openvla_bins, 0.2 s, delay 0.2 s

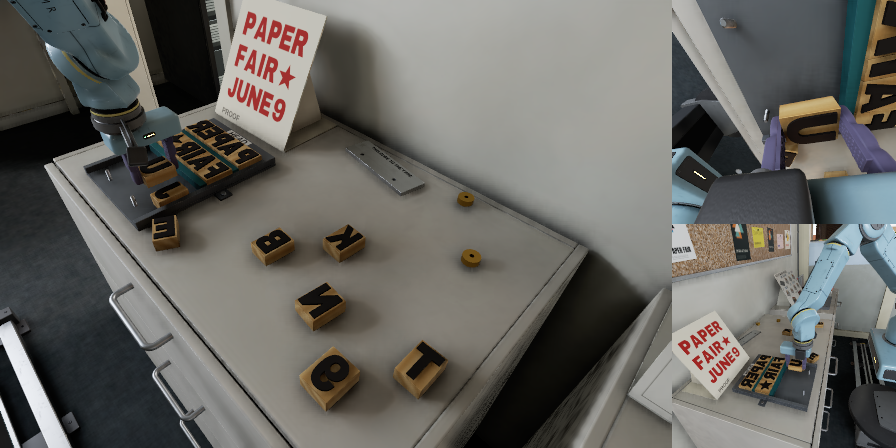R -310 -78 645, -3 74 67, 71 -46 53, 49. Base. Camera 434, 2 -74 -67

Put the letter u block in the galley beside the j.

128 129 129 128 128 128 140 128 128 128
